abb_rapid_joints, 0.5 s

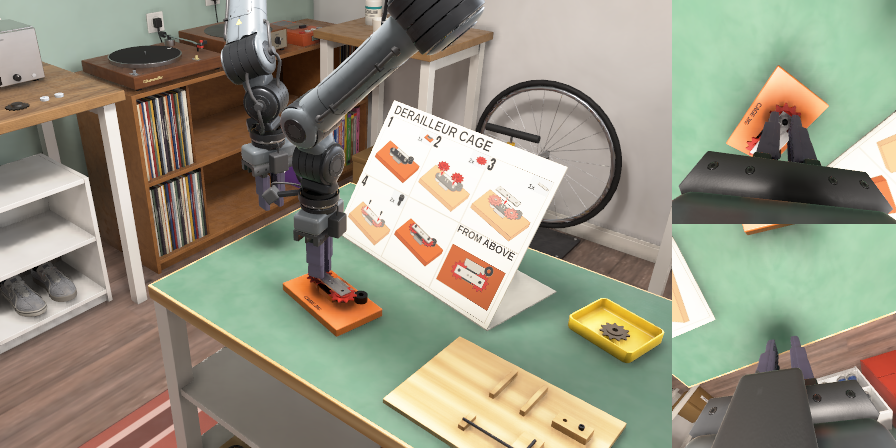R joints 59 38 -118 88 -41 -23 41, 344 -243 945, 0 0 -100, 100 10 0, 20. L joints 53 -10 -125 50 -47 -12 -81, 348 -41 901, 0 0 -100, -86 -52 0, 16. Torso joints 750. Base. Camera 830 819 1539, -45 -75 -49, -86 51 0
T_ROB_R: MoveAbsJ [59.1,38.4,-118.0,88.5,-41.0,-22.7,40.6], vmax, fine, tool0;
T_ROB_R: g_MoveTo 20.4;
T_ROB_L: MoveAbsJ [53.2,-10.5,-125.2,49.9,-47.3,-12.2,-81.5], vmax, fine, tool0;
T_ROB_L: g_MoveTo 16.2;
Set_torso [749.9];
Set_base [0.0,0.0,0.0];

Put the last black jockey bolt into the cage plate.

T_ROB_R: MoveAbsJ [59.0,38.4,-118.0,88.4,-41.0,-22.7,40.6], vmax, fine, tool0;
T_ROB_L: MoveAbsJ [55.0,0.0,-118.3,65.3,-50.6,-21.1,-69.8], vmax, fine, tool0;
Set_base [-0.2,0.1,0.0];
